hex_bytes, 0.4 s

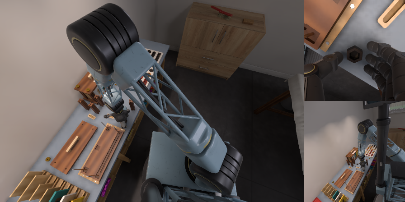R -210 907 340, 0 100 0, -26 0 97, 50, tips 0 -37 176, 30 35 178, 0 36 178, -30 35 178. Base. Camera 1723, 0 87 49, 100 0 0

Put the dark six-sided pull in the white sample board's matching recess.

7FE80687F800800800AC5800800800800800800800800800800800800800800800
